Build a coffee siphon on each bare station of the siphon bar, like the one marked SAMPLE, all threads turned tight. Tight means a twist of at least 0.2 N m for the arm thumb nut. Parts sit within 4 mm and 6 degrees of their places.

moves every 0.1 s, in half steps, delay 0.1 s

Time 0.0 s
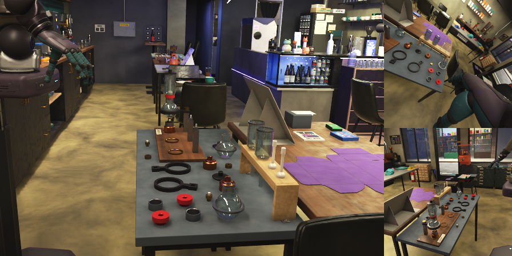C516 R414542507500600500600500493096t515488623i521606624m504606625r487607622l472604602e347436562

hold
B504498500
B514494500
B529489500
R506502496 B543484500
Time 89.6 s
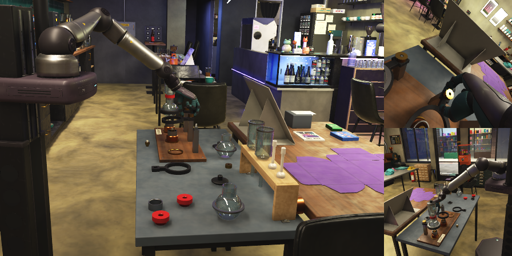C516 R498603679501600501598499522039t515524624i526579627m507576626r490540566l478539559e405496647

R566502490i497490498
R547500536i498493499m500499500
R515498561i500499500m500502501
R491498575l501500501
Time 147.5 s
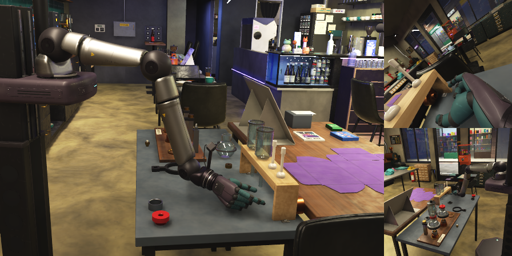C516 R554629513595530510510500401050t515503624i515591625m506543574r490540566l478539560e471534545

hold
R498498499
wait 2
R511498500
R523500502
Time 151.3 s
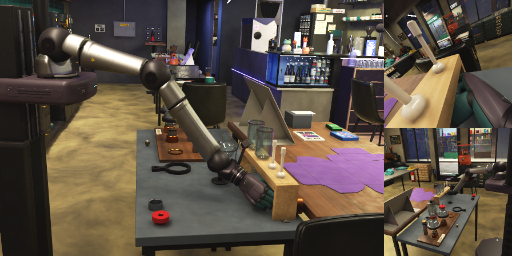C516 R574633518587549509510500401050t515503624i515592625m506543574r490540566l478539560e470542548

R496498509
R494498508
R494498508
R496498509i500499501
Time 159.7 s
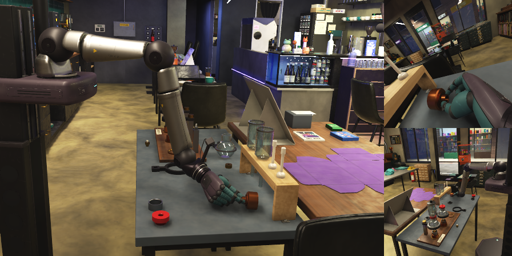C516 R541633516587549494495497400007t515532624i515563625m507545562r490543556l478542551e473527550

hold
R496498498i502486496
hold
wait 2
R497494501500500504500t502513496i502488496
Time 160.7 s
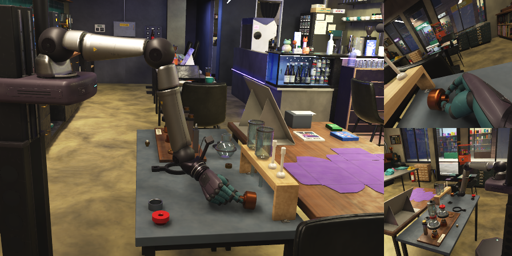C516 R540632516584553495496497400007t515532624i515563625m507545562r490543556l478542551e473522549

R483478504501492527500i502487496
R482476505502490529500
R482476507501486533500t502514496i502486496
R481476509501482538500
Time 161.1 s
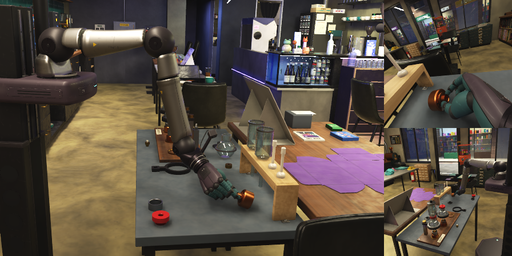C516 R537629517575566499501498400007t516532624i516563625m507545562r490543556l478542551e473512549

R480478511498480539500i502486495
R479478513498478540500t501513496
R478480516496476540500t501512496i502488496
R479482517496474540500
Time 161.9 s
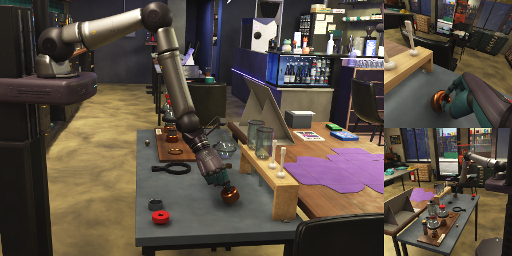C516 R529624523537592510528499404006t515532624i516563625m507545562r490543556l478542551e471496560

R479492523487470536500
R479494523486470533500t502512496i502488496
R481494522485470528500t502511497i502489497e494516598
R484494521487472525500t502510497i501490497e494508563
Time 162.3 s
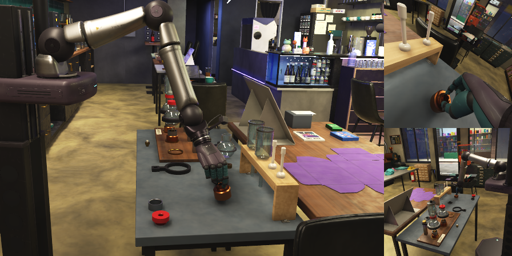C516 R525624527516598508544500410006t515532624i516563625m507545562r490543556l478542551e470496576

R486494518489476521500i501491497
R487496514490482518500t501509498
R487498510492486514500t501508498
R490500507t501510497i501490497
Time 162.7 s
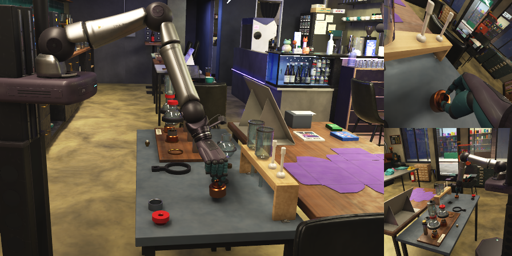C516 R523623530503600502556500417007t516532624i515563625m507545562r490543556l478542551e469495578

R492500503496494505500t501511497
hold
Ri502490497
hold
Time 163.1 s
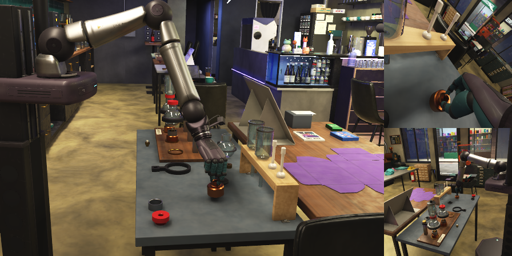C516 R522623530500600500559500419007t516532624i515563625m507545562r490543556l478542551e469495578

hold
R498498499
Rt501512497i501489497
hold
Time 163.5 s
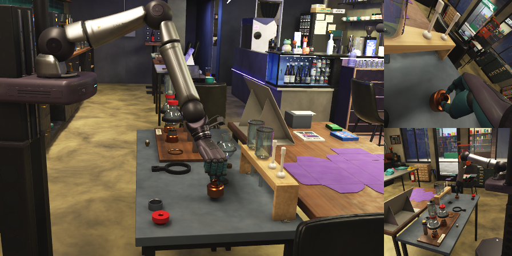C516 R522623530500600500559500419007t515532624i516563625m507545562r490543556l478542551e469495578

hold
Rt501510497i502490497
Rt501508498i502492498
Rt501506498i501493498
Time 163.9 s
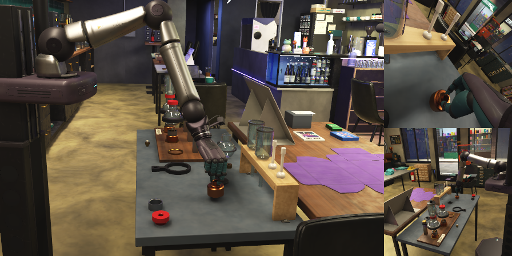C516 R522623530500600500559500419007t516533624i516563625m507545562r490543556l478542551e469495577

Rt500505498i500494498m500500501
R497498497r500500501l500500501
Rt501507498i501493498m500500502
Rt501511497i501490497m500500501
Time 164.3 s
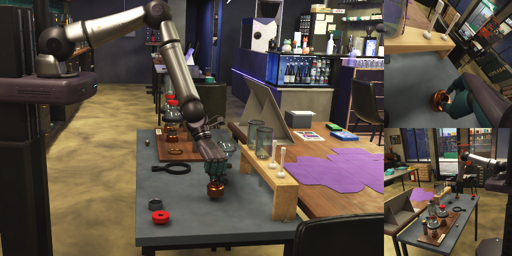C516 R522623530500600500559500419007t515532624i515563625m507545563r490543557l478542551e469495577

Rt502515495i503485495
Rt502516495m500500499
Rr500500499l500500499
Ri502484495
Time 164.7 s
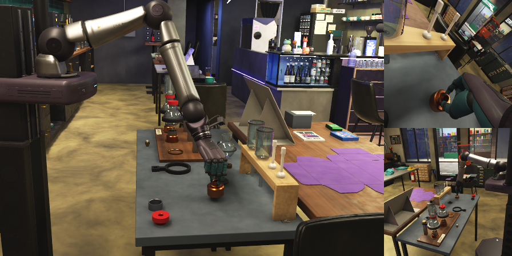C516 R522623530500600500559500419006t515533624i516563625m507545563r490543557l478542551e469495577

R496492498
R496482498
R493472512500496500500i502485495
R486466533500488500500t502513496i502487496
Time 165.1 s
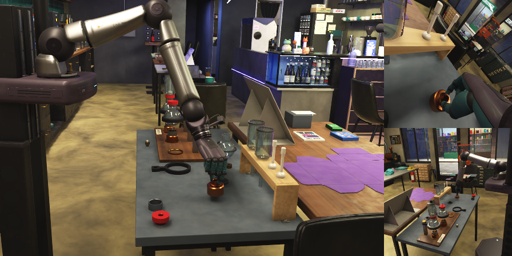C516 R522621530500600500559500419006t515533624i516563625m507545563r490543556l478542551e469493577

R475470557500480500500t501512496i501488496e479468543
R469476576498474499500e480460522
R464484587498470499500t502511497i501489497
R463488595498464499500
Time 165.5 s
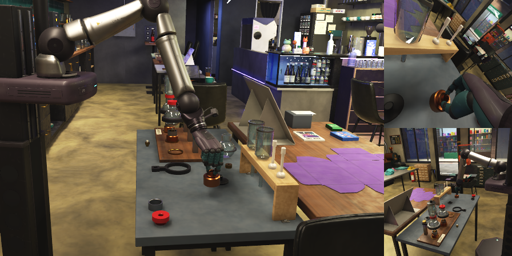C516 R518617541500600499569499427006t515532624i515563625m507545563r490543556l478542551e465486582

R462492601498460499500
R462492606498456499500t501510497i502490497
R462494608499454497500t500509498i501491497
R462494606498452499500
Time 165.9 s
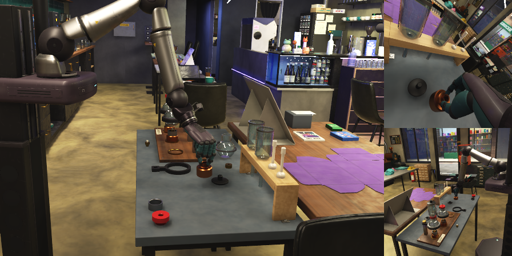C516 R512616559501600498584498446007t516532624i516563625m507545563r490543556l478542551e463480580

R460494605498450499500
R461494603498450499500
R461496603498450499500t501509498i501492498
R463496599498452499500t501508498
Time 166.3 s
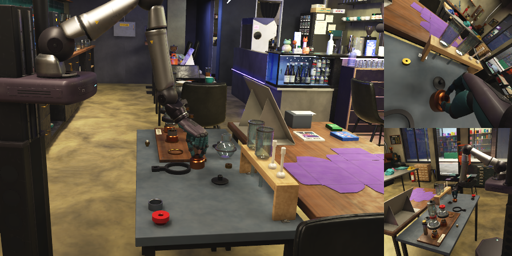C516 R506615576502600497596497472007t515532625i515563625m507545563r490543556l478542551e461478582

R463496599498452499500i501493498
R460496600497452501500t501506498i501494498l501500500
R460494600497450501500l501500501
R459496602497450501500m500500501r500500501
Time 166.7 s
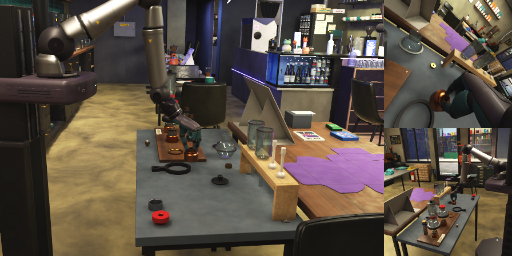C516 R500615593503600496600497500007t515532624i515563625m507545563r490543556l478542551e460477586

R461496603497452501500t501509498i501491498
R460496605497454501500t501513496i502487496
R460496607497456501500t501514496i502486496r499500499
R460498607497458501500t501512496i502488496m500501499l500500499
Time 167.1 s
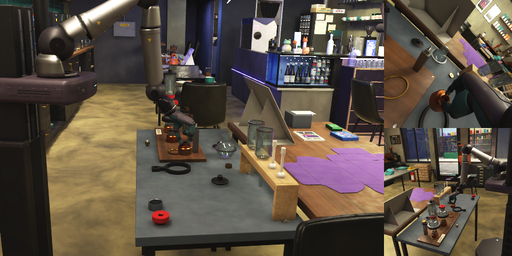C516 R494615611504600494596498527006t515532624i515563625m507544564r490543557l478542552e457477593

R460500607497462501500t501511497i502489497
R460504605498464499500t501510497i502490497
R462510597498470499500
R467516580500480500500t501509497i501491497
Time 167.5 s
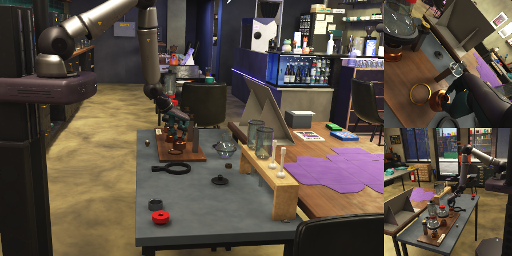C516 R488616629505600494589498546007t515532624i516563625m507545563r489543556l478542551e453478601

R477520558500490500500
R486516533500496500500t501510497i501490497
R493508516t501512497i501488497
Rt501515496i502486496
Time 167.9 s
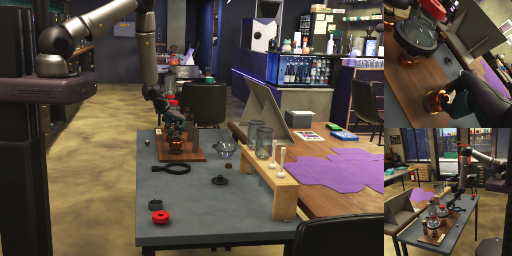C516 R485619636505600493586499551007t515532624i515563625m507545563r489543556l478542551e452481607

Rt501514496i502487496
Rt501512496i502488496
Rt501509497i501490497
Rt501508498i501492498
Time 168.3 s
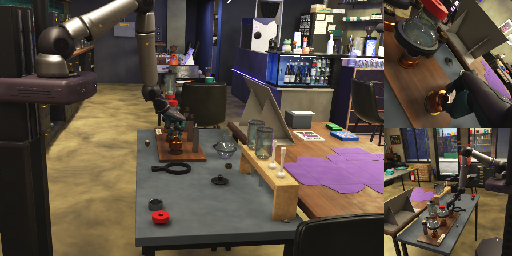C516 R485619637505600494586499551007t515532624i515563625m507545563r489543556l478542551e452481607

Rt501508498
hold
Rt501507498i501493498
Rm500499501r500500501l501500501
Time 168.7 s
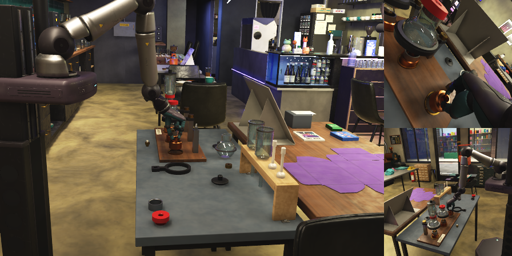C516 R485619637505600494586499551007t515532624i515563625m507545563r489543556l478542551e452481607

Rt501506498i501494498m500499502
R499504497r500500501
R499514497t500508498i501492498
R499520497t501511497i502489497
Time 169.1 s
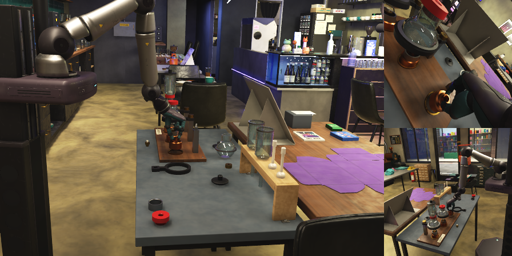C516 R485620637505600494586499551007t515532624i515563625m507544564r490543557l478542552e452482608

R498522499t501515496i502485496m500501499
R498520499t501514496i502486496r500500499
R498518499t501512496i502488496l500500499
R499512497t501505498i501495498
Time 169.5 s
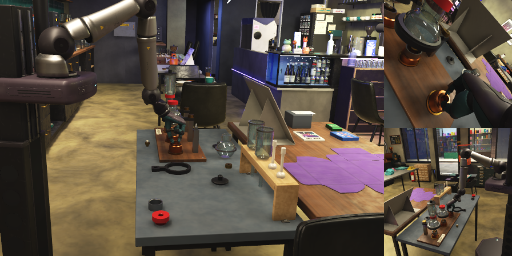C516 R485624637505600494586499551006t515532624i515563625m507545563r490543557l478541551e454486608

Rt500499500i500501500m500499501r500500501l500500501
Rt501497500i500503500r500500501l500500501
Rt500496500i500504500
Rt500494500i500505500m500499503r500500502l501499502
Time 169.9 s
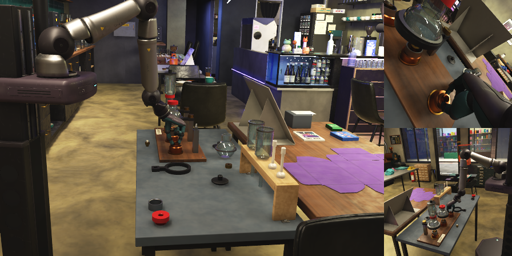C516 R485624637505600494586499551011t515529624i515566625m507544564r490543557l478541552e454486608

Rm500500506r500500504l501498503
Rm499500506r500498506l500499502
Rm499500506l501498503
Rm500499503r500498503l501498503
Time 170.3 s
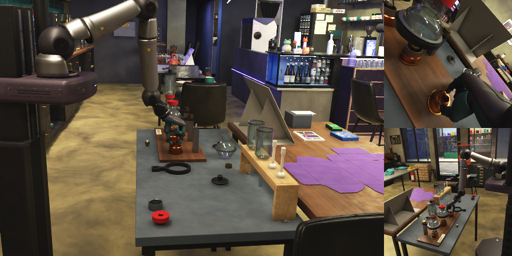C516 R485624637505600494586499551017t515525624i515570625m506544571r490541563l478539555e454486608

Rm500500502r500500502l501499503
Rm500500502r500500502
hold
Rl500501501
hold
R498496499l500501501
R498486499l500500501
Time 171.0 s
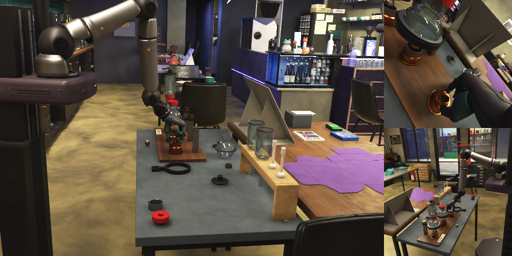C516 R485624637505600494586499551017t515525624i515570625m506543574r490540566l479539559e454486608

R496472498
R496458498
R497454497
R499466497
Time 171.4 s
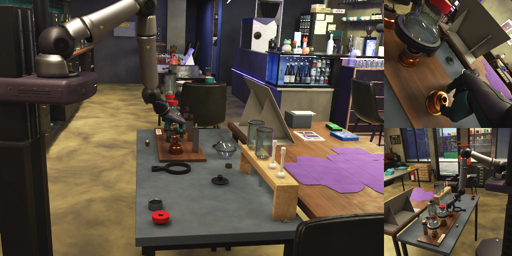C516 R485620637505600494586499551017t515524624i515570625m506543574r490540566l478539560e452481607

hold
hold
R498498499
hold
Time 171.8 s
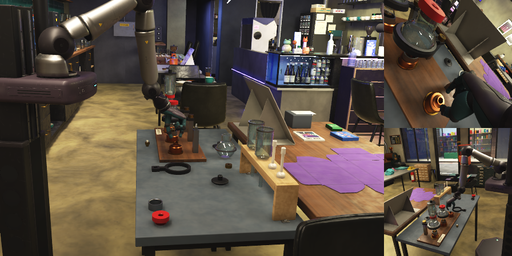C516 R485617637505600494586499551017t515525624i515570625m506543574r490540566l478539560e451479607

hold
Rt500498501i500503501m500500502
Rt500489502i500513502m499500513
Rt500476501i503524501m498515536
Rt500470498i505525499m498548546
Rt500475497i504519498m499560534
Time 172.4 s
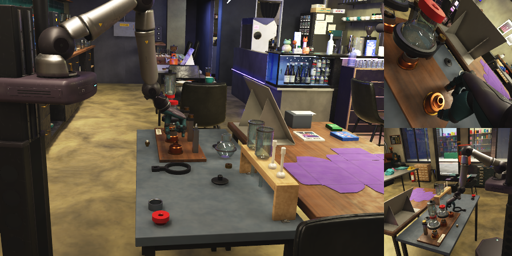C516 R485617637505600494586499551059t515502626i518593627m504559613r490540566l478539560e451479607

Ri506513497m502541512
Rm502521501
hold
hold
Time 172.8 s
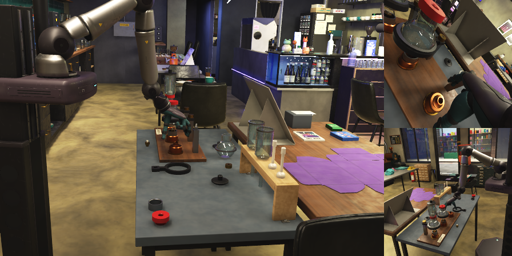C516 R485617637505600494586499551096t515488623i524606624m506605626r490540566l478539560e451479607

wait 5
R480498500500498500500t500510502i500492502m500495500
R462498503502494501500t500516502i500483502m500489500e502498496
R431498507501488503500t500514501m500489500e499496497
R407500514503482503500t500509500i500490500m500489500e497498501
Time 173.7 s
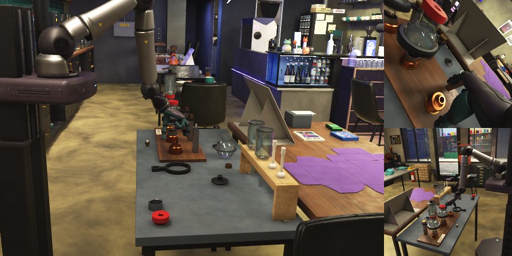C516 R482617637505600494585499552080t515500625i524593626m506598626r490540566l478539560e451479607

R386502526502474505500t500508499i500491499m500489499
R373504545504468506500t500510500i500490500m501488500
R384508569506464507500t500510500i500489500m501488500
R401514592506464507500t500510500i500489500m500488500
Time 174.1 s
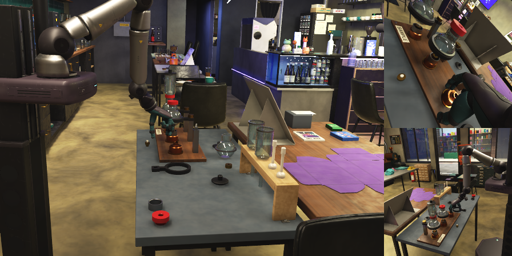C516 R464617642503600496577500564056t515512625i524581626m506583625r490540566l478539560e449480610

R430520609507468505500t500509500i500495500m500493500
R454526615505472504500t500503500i500496500m500495500
R473534597503480503500t500503500m500497500
R483538569t500503499i499496499
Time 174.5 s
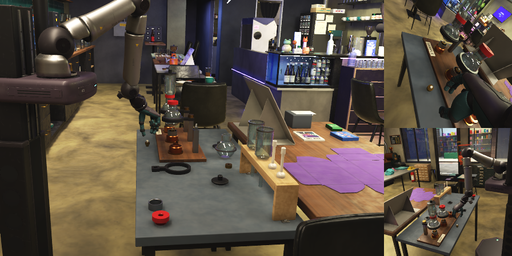C516 R452621660501600499564500577038t515520625i524573626m506573625r490540566l478539560e445485619

R490530537502496501500t501510498i499494499m500495499r500500498l501500498
R495518517t500501500i500501500m500499500r500500501l501500500
Ri500502500r500500501
Rl500500501
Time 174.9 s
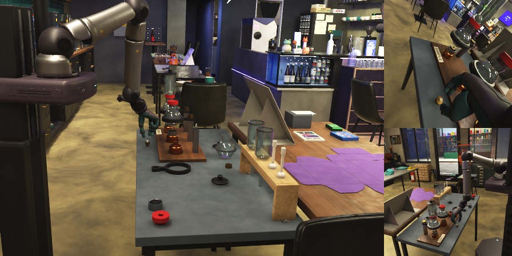C516 R451626667500600500561500579030t515525624i523570625m506570625r490540566l479539559e445490622

hold
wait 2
R499514497
R498528499500498500500
R498540499
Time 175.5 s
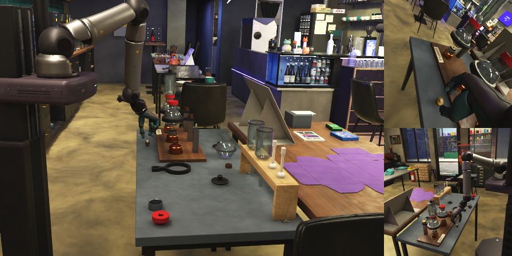C516 R451627668500600500561500579033t515523625i523571625m506571625r490540566l479539560e445492622

R498542499
R498536499
R499526497
R498514499
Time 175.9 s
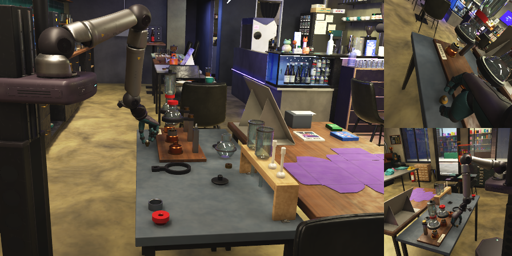C516 R451634668500600500561501580033t515523625i523571625m506571625r490540566l479539560e447498624

hold
hold
Rt500501500i500501501
Rt500506499i500499500m500498499r500500499
Rt500503500i500496500m500497500r500500499
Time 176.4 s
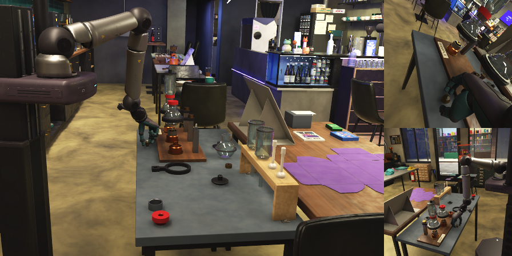C516 R451635668500600500561500580033t515523624i523572625m506571625r490540566l479539560e447499624

Rt500506499i500497500m500497500
Rt500499500i500498500r500500501
Rt500506498i500497499m500497499r500500499l500500499
Rt500502500i500495500m500496500r500500501l500501500
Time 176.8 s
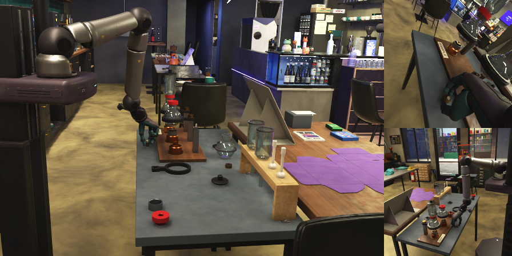C516 R451635668500600500561500580024t515528624i523568625m506567625r490540566l479539559e447499624

Rt500502501m500496501l500500501
Ri500497501m500496501r500500501l500500501
Rt500498500i501500500m499500500
Rt501508498i500495499m500495498r500500498l500500499
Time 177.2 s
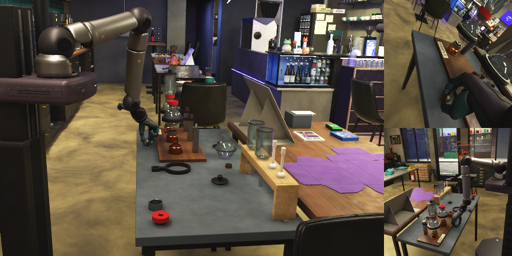C516 R451635668500600500561500580019t515529624i524563626m506563626r490540566l478539560e447499624

Rt502517494i499491497m500491496r500500497l501500497
Rt502522493i498489497m500489496r500500497
Rr500500497l501501497
Rt501518494r500500497
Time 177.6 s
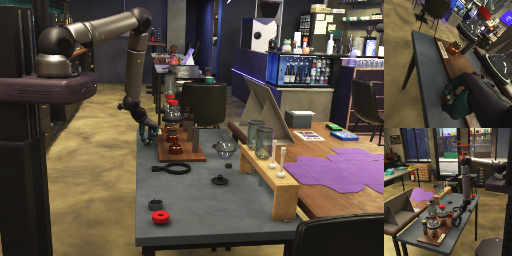C516 R451635668500600500561500580014t516533623i524562625m506562625r490540563l479539557e447499624

Rt501516495i499491497m499491496r500500497l500500498
Rt501513496i499493498m499493497r500500497l500500498
Rt500511497i499494498m500494498l500500498
Rt500509497i499495498m500495498r500501497l500501498
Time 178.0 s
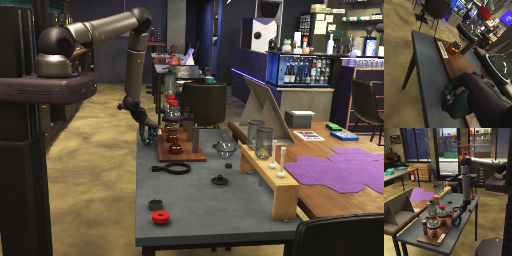C516 R451635668500600500561500580014t516532624i524561625m506562625r490540560l479540554e447499624

R499492497t500508498i499496499m500496498l500501498
R499482497t500507498i499497499r500501498l500501498
R506468492501502498500r500501498
R518456479501504498500t500508498i499496499l500501499
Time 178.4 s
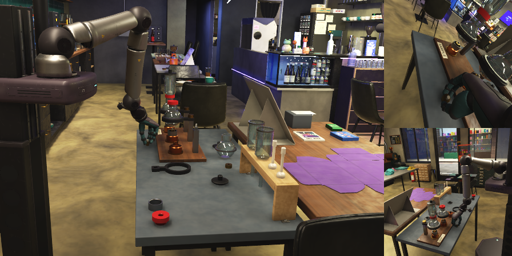C516 R451633667500600500561500579015t515532624i524562625m506562625r490541557l478541552e447497623

R538450462500506500500t500509498r499501499
R560448443500510500500m500495498r499502499
R576448431500512500500t500509497
R583450421500514500500
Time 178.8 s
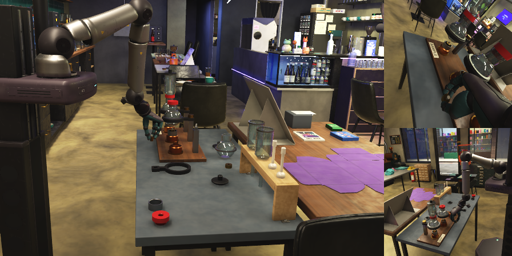C516 R459625660500600500565500576015t515532624i524562625m506562625r490543556l478542551e450488615

R586452418500516500500t500507498m500496499
R586456418500516500500t500508498
R586460420500514500500t500509497i499495498m500495498
R582468422500512500500
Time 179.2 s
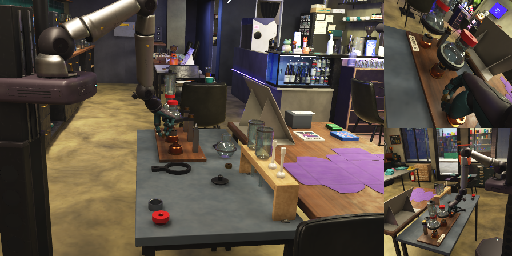C516 R474618647500600500571500570015t515532624i524561625m506562625r490543556l478542551e455481602

R571480433500510500500t500509498
R554496447t500511497m500494498
R534506467t501513496i499494498m500493497
R517508481
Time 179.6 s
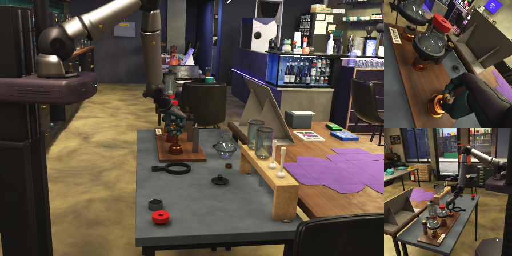C516 R484616637500600500574500567014t515532624i524561625m506562625r490543556l478542551e459480592

Rm500494498
R502500496t501512497i499495499
hold
R499498497t500511497
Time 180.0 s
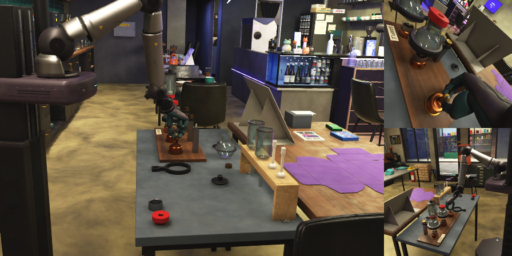C516 R485617636500600500574500567014t515533624i524562625m506562625r490543556l478542551e460481591

Rt500509497m500495498
Rt500507498i499496499
Rt500506498i499497499m500496498
Rt500506498
